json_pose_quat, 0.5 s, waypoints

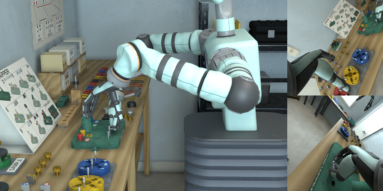R 434 14 31, 0 0 -100, 15 99 0, 1, tips 15 28 90, 16 47 92, 5 37 55. L 402 449 224, 0 0 -100, -94 34 0, 81, tips 13 10 103, 18 -89 104, 3 -90 105. Base. Camera 193 1699 617, 8 -96 -26, -100 -8 -1
{"right": {"position": [0.434, 0.014, 0.031], "rotation": [0.001, 0.075, 0.997, 0.001], "gripper": 0.001, "thumb": [0.015, 0.028, 0.090], "index": [0.016, 0.047, 0.092], "middle": [0.005, 0.037, 0.055]}, "left": {"position": [0.402, 0.449, 0.224], "rotation": [0.001, -0.574, 0.819, -0.001], "gripper": 0.081, "thumb": [0.013, 0.010, 0.103], "index": [0.018, -0.089, 0.104], "middle": [0.003, -0.090, 0.105]}, "base": [0.000, 0.000, 0.000]}

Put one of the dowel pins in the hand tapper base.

{"right": {"position": [0.440, -0.105, 0.124], "rotation": [-0.001, 0.319, 0.948, 0.000], "gripper": 0.000, "thumb": [0.015, 0.032, 0.088], "index": [0.016, 0.043, 0.090], "middle": [0.005, 0.037, 0.054]}}
